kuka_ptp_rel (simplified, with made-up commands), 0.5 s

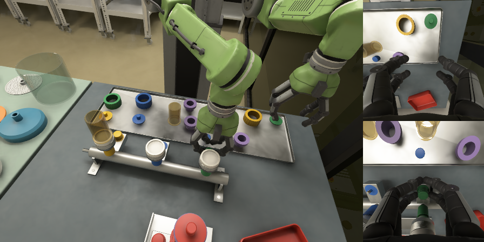R joints -37 42 12 36 145 109 91, 540 148 72, 0 0 -100, -1 100 0, 0, tips 19 -7 146, 18 6 146, -18 17 146, -18 -20 146. L joints 22 -23 74 59 125 141 10, 443 345 145, 0 0 -100, 6 100 0, 60, tips 19 38 147, 18 -38 147, -18 -38 147, -18 38 147. Torso joints 832. Base. Camera 846 106 518, -64 -9 -76, -18 98 4

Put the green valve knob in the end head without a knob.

R: PTP_REL {A1 0.01, A2 0.00, A3 -0.08, A4 -0.02, A5 0.07, A6 -0.15, A7 0.07}
R: GRIP(13.6)
R: SET_thumb({thumb_x 0.0, thumb_y -13.5, thumb_z 1.6})
R: SET_index({index_x 0.0, index_y 14.8, index_z 2.6})
R: SET_middle({middle_x 0.0, middle_y 8.9, middle_z 2.0})
R: SET_ring({ring_x 0.0, ring_y -6.8, ring_z 1.1})
